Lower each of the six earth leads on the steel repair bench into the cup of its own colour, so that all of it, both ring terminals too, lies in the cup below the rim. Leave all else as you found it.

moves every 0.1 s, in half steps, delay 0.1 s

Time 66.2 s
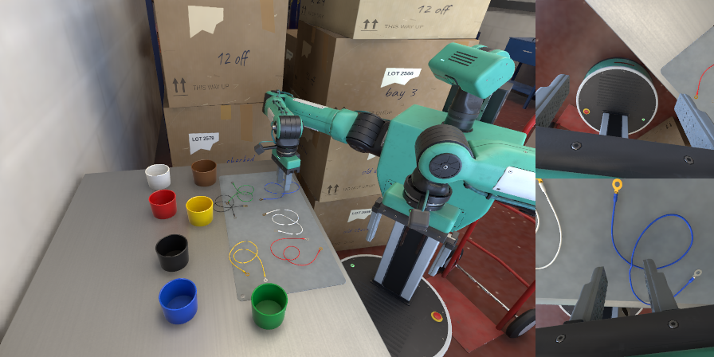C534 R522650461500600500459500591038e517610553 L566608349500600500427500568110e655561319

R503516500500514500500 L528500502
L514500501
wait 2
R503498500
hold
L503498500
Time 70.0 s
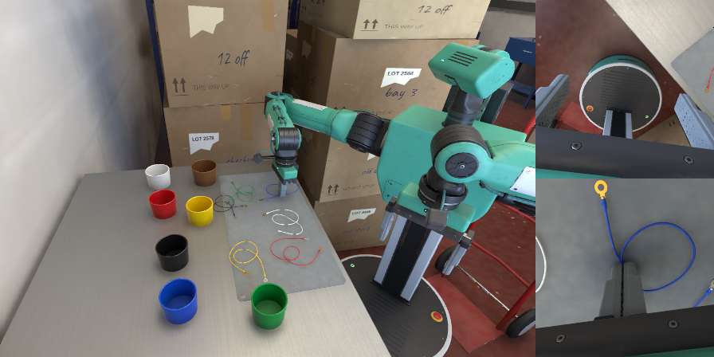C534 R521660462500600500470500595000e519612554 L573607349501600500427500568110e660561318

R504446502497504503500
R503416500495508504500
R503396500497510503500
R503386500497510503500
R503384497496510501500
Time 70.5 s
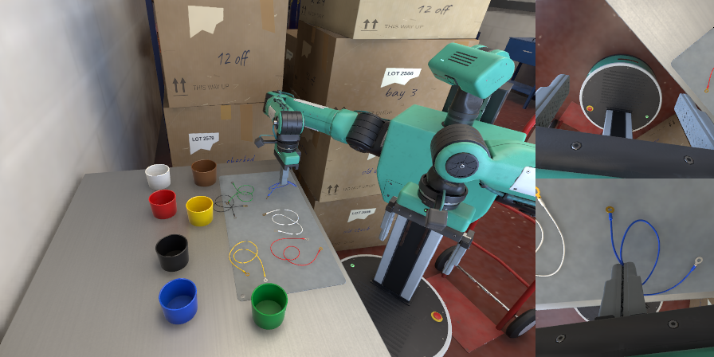C534 R522644462498600498474502597000e518610553 L573607349501600500427500568110e661561318

R498384491496508501500
R491386481497508503500
R483392468495510504500e476428457
R475400453495510504500e478420453
R466414437497510503500e477418446
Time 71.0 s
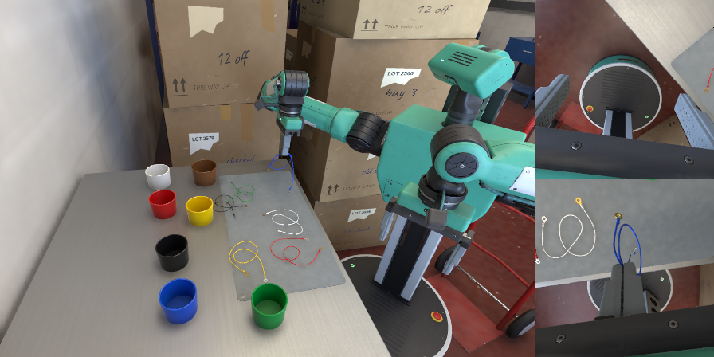C534 R519615458496600494482505598000e512597545 L573607349501600500427500568110e660561318

R458432423497510503500e478422435
R451450413494510502500e481432432
R446466407494510502500e482440431
R443482404495510504500
R444492401495508504500
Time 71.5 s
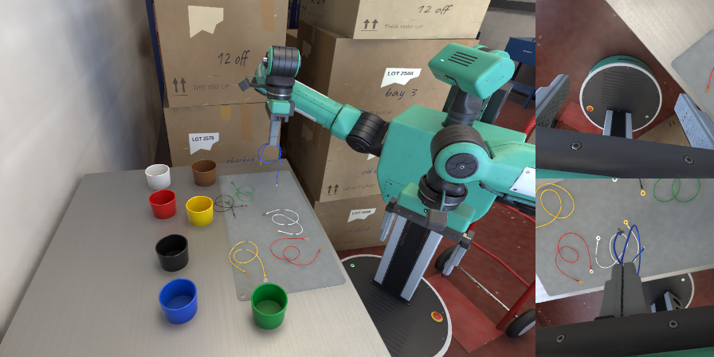C534 R507599437493599491491509599000e507578529 L573607349501600500427500568110e660561318

R444498401494508505500
R442498402494510505500e489466420
R442498402494510505500e491468416
R444498401494510505500e492474412
R444500401494510505500e494480407
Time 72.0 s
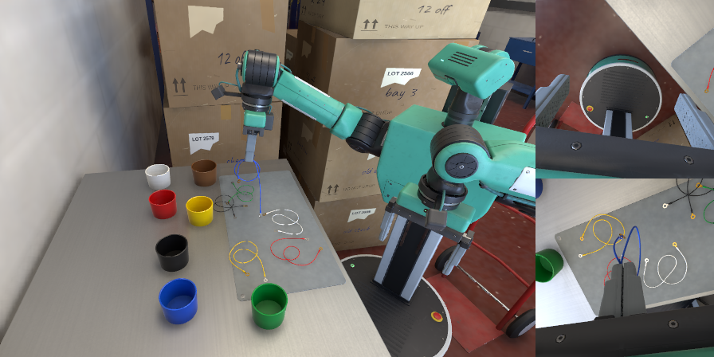C534 R491598412490599488499512599000e504568508 L573607349501600500427500568110e661561318

R442500402495510504500e497486405
R442500402494508502500e499490401
R442500402493508504500e502494398
R442498402494510505500e508498393
R442498402494510505500e511502387
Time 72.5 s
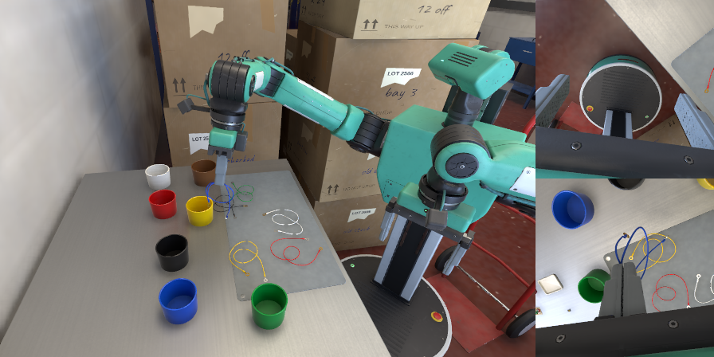C534 R476598385487598485507516598000e503564483 L573607349501600500427500568110e661561318

R446500407494510505500e517508388
R451500416494510505500e521512392
R457500429494510505500e523516401
R465498441494508505500e523514414
R473500457495508504500
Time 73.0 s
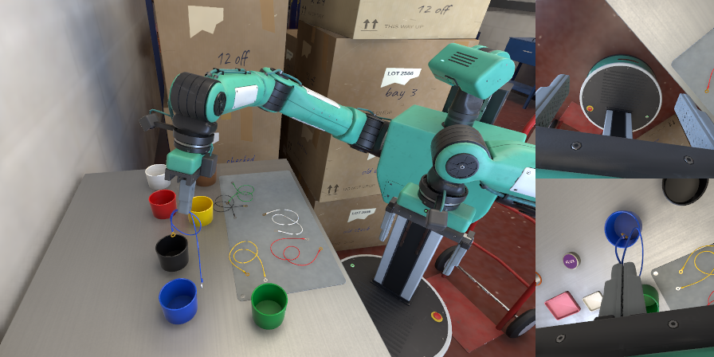C534 R462598362483597482516521597000e508565456 L573607349501600500427500568110e661561318

R481500472
R490500485498504504500
hold
hold
hold
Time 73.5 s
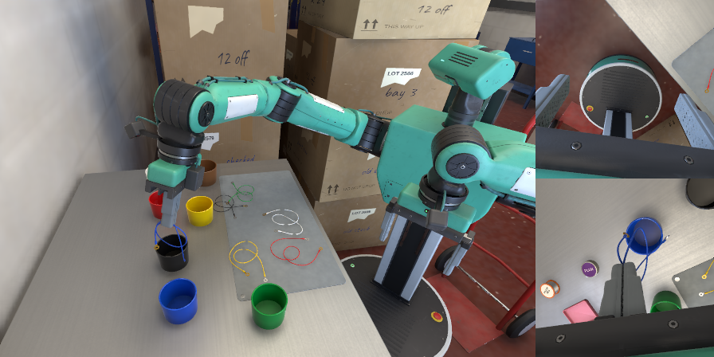C534 R457598355480596481519523595000e511567446 L573607349501600500427500568110e661561318

hold
hold
R503498503
R501498504
hold
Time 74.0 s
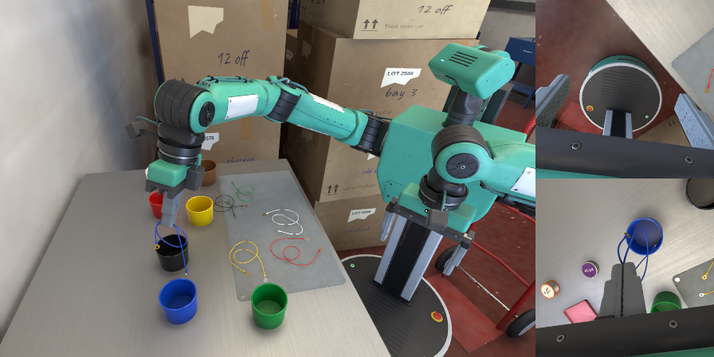C534 R457598355480596481519523595000e511567446 L573607349500600500427500568110e661561318

hold
hold
hold
hold
hold
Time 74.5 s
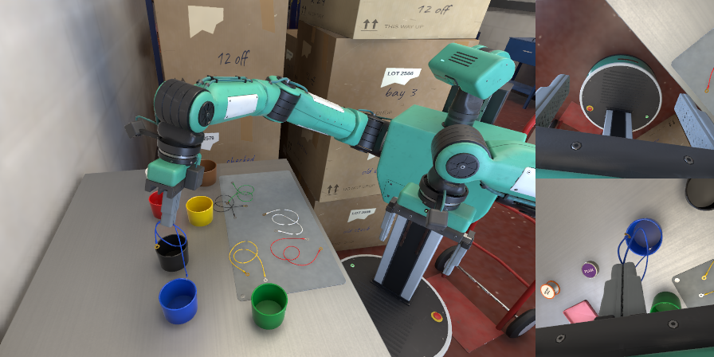C534 R457598355480596481519523595000e511567446 L573607349500600500427500568110e661561318

hold
hold
hold
hold
hold
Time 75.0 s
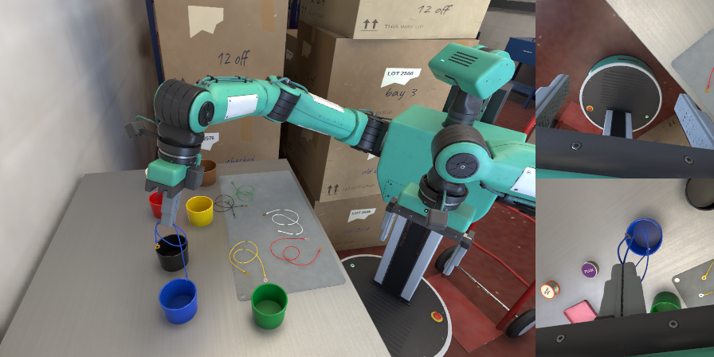C534 R457598355480596481519523595000e511567446 L573607349500600500427500568110e661561318

hold
hold
hold
hold
hold
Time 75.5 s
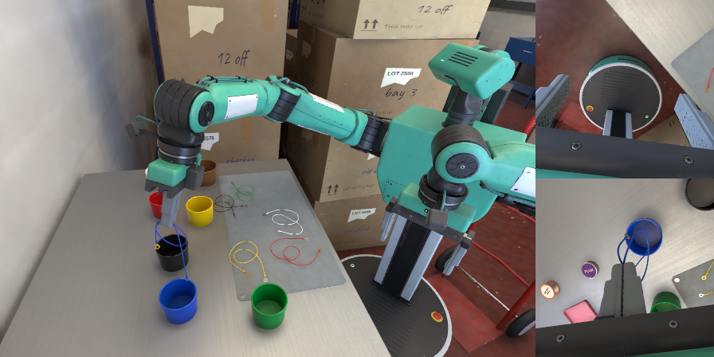C534 R457598355480596481519523595000e511567446 L573607349500600500427500568110e661561318

hold
hold
hold
hold
hold
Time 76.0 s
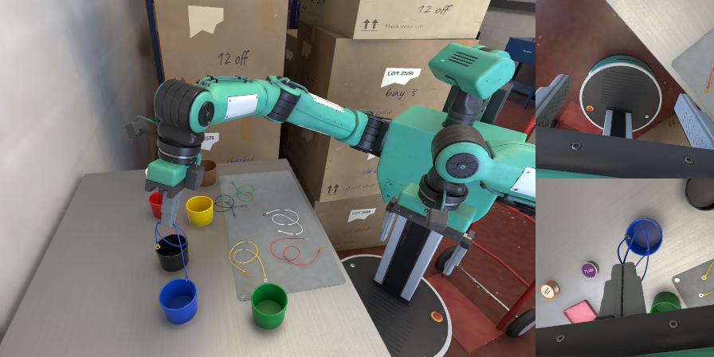C534 R457598355480596481519523595000e511567446 L573607349500600500427500568110e661561318

hold
hold
hold
hold
hold
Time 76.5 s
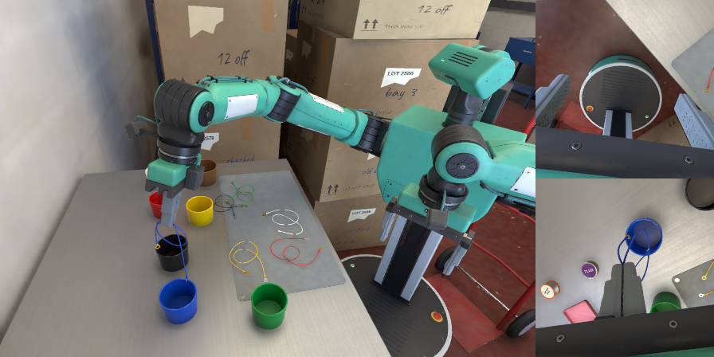C534 R457598355480596481519523595000e511567446 L573607349500600500427500568110e661561318

hold
hold
hold
hold
hold
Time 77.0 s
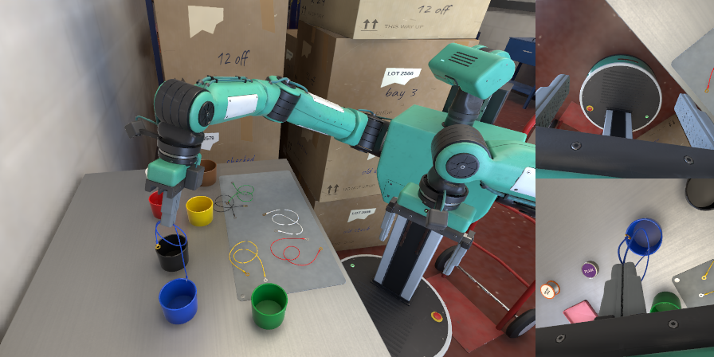C534 R457598355480596481519523595000e511567446 L573607349500600500427500568110e661561318

hold
hold
hold
hold
hold
